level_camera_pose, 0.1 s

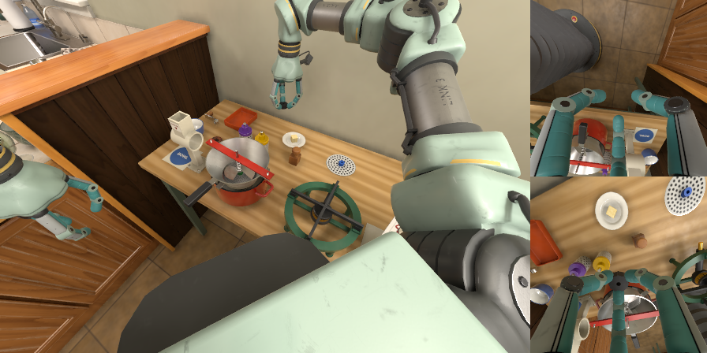R 66 353 590, 0 100 0, 15 0 -99, 21, tips 0 -17 146, 16 9 146, -17 10 146. L -372 355 164, 0 100 0, -99 0 -13, 43, tips 0 30 146, 25 -15 146, -26 -15 147. Base. Head -24 52. Camera 604, 0 79 61, 100 -1 0
R517588397500600500515500401021t500500500i500500500m500500500 L407589291500600500401500487043t500500500i500500500m500500500 B500500500 E500500

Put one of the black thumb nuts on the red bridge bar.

R517588397500600500515500401006t500511495i487491493m513493493 B514508503
